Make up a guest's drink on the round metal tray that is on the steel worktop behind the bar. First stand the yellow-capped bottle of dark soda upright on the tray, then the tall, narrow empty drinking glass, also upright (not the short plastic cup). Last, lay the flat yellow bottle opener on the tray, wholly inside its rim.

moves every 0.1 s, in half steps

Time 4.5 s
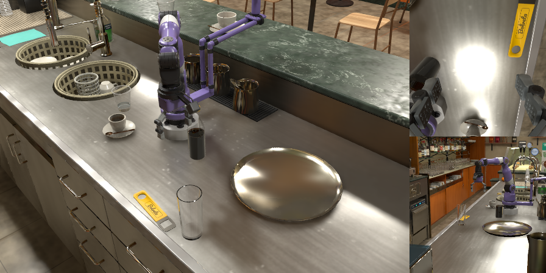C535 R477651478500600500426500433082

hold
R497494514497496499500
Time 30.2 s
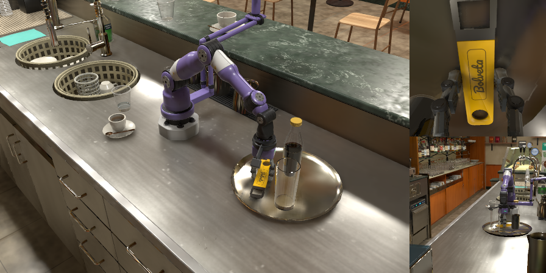C535 R539699486500600500405500531038

hold
hold
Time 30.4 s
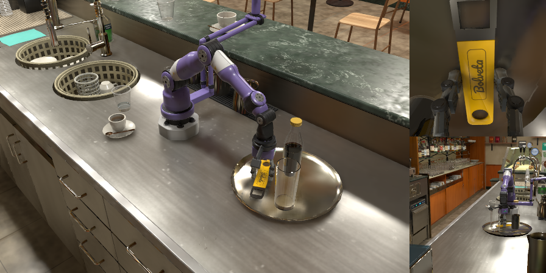C535 R539699486500600500405500531038

R500504500500500500520
hold
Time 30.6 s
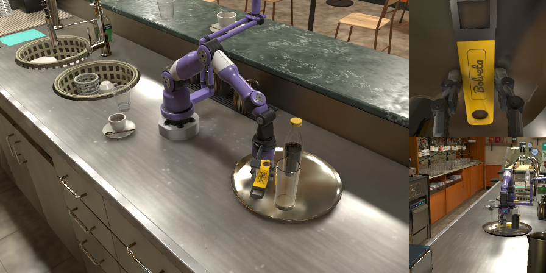C535 R539699486500600500405500531038

hold
hold
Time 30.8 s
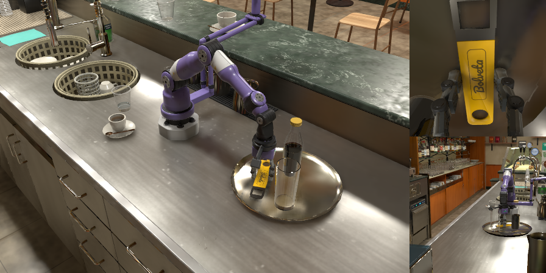C535 R539699486500600500405500531038

hold
hold
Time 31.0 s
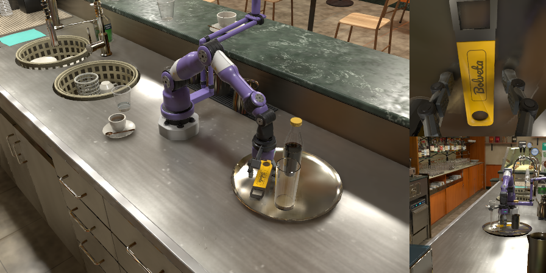C535 R539700486500600500405500531058

hold
hold
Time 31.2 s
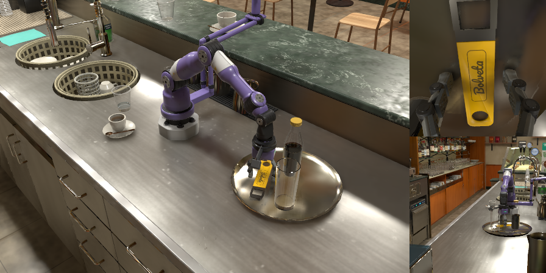C535 R539700486500600500405500531058

R500486500
R500460500
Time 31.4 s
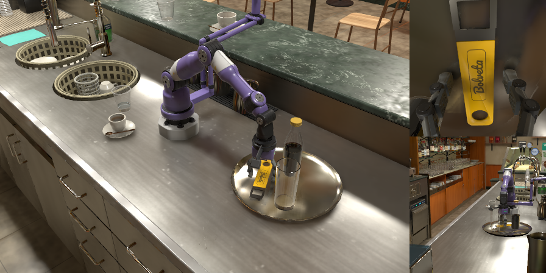C535 R539699486500600500405500531058

R497432499
R488412496
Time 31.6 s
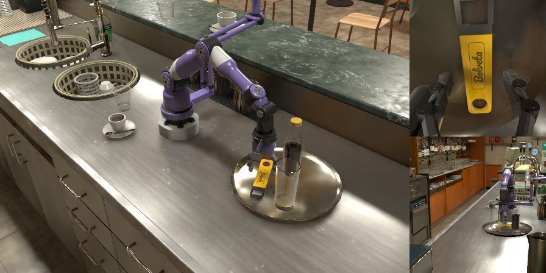C535 R539691486500600500405500531058

R475404493
R462404492
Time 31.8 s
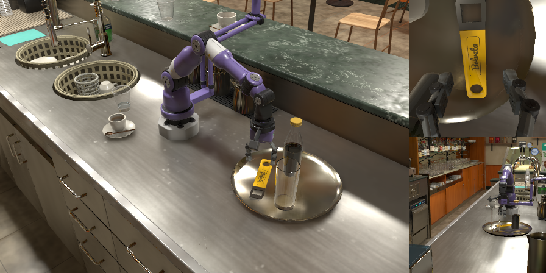C535 R537681485500600500405500531058

R458414491
R462428492
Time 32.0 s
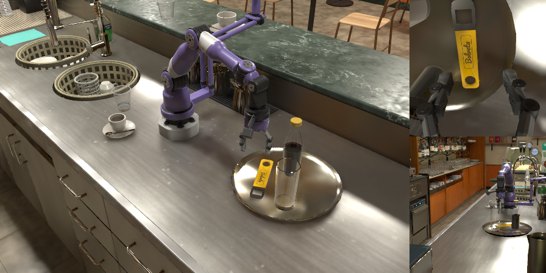C535 R532671484501600500405501531058

R474452494
R488480496
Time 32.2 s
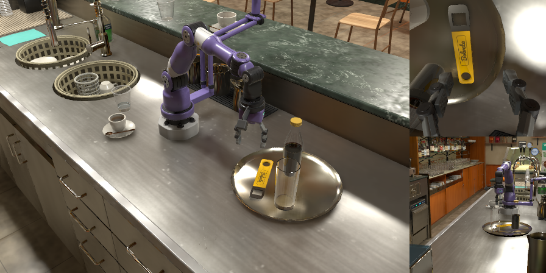C535 R529665483501600500405501531058

R496496500
hold
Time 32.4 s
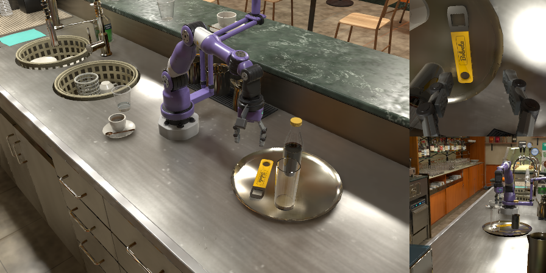C535 R528665483500600500405500531058

hold
hold
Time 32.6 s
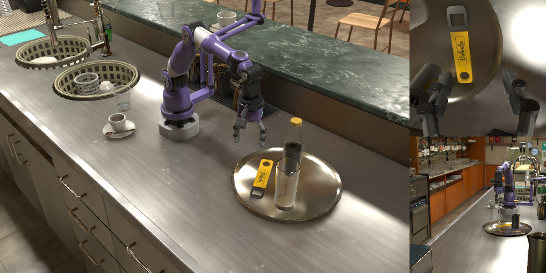C535 R528665483500600500405500531058

hold
hold
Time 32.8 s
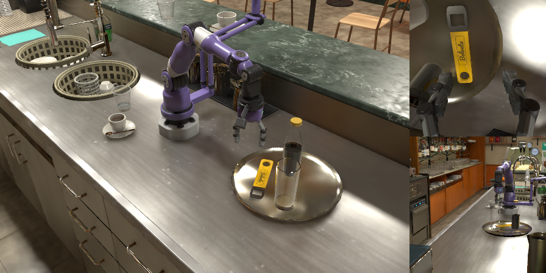C535 R528665483500600500405500531058

hold
hold
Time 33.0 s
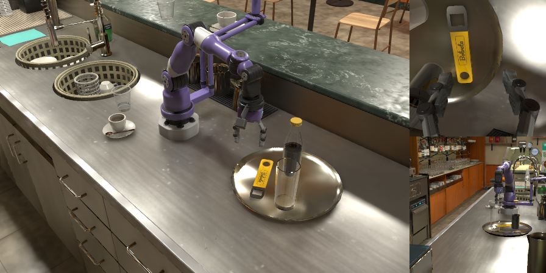C535 R528665483500600500405500531058

hold
hold
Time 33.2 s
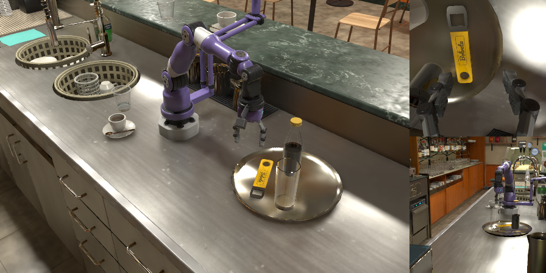C535 R528665483500600500405500531058

hold
hold
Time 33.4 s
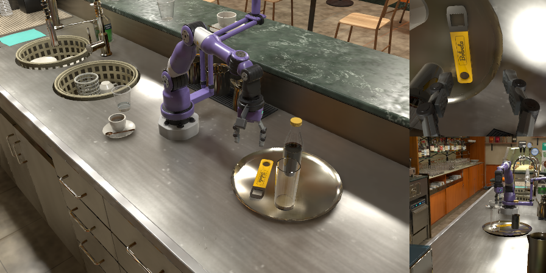C535 R528665483500600500405500531058

hold
hold
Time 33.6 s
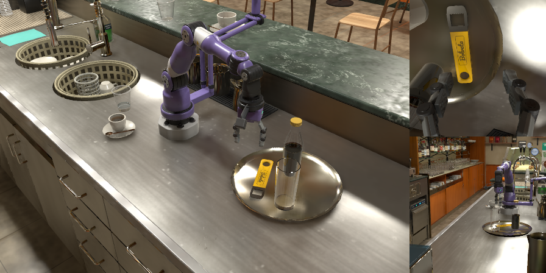C535 R528665483500600500405500531058

done
